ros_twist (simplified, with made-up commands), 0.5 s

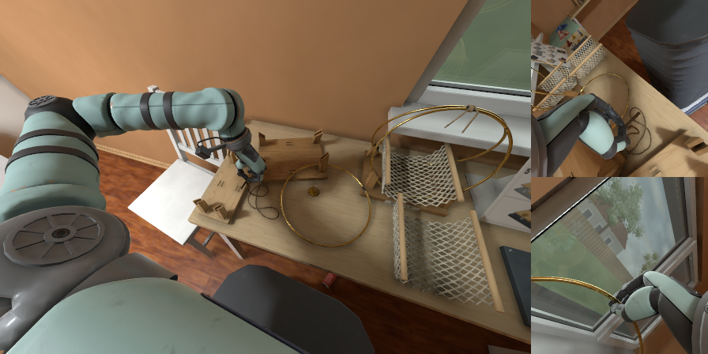R 569 -378 1368, 57 -26 -78, 71 -34 62, 0, tips 12 38 103, 18 42 104, 4 39 104. L 359 209 934, -10 30 -95, -10 95 31, 0, tips 15 -33 91, 16 -43 92, 5 -38 53. Base. Head 24 49. Camera 131 31 1353, 50 27 -83, 40 -91 -5

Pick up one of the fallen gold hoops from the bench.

right_twist: {linear: {x: 0.000, y: 0.001, z: 0.000}, angular: {x: 0.00, y: 0.00, z: 0.00}}
right_gripper: {position: 0.000}
right_thumb: {thumb_x: 0.000, thumb_y: 0.000, thumb_z: 0.000}
right_index: {index_x: 0.000, index_y: 0.000, index_z: 0.000}
right_middle: {middle_x: 0.000, middle_y: 0.000, middle_z: 0.000}
left_twist: {linear: {x: -0.055, y: -0.021, z: -0.109}, angular: {x: -0.38, y: -0.14, z: 0.14}}
left_gripper: {position: 0.000}
left_thumb: {thumb_x: 0.000, thumb_y: 0.000, thumb_z: 0.000}
left_index: {index_x: 0.000, index_y: 0.000, index_z: 0.000}
left_middle: {middle_x: 0.000, middle_y: 0.000, middle_z: 0.000}
cmd_vel: {linear: {x: 0.000, y: 0.000}, angular: {z: 0.000}}
head: {pan: 0.00, tilt: 0.00}
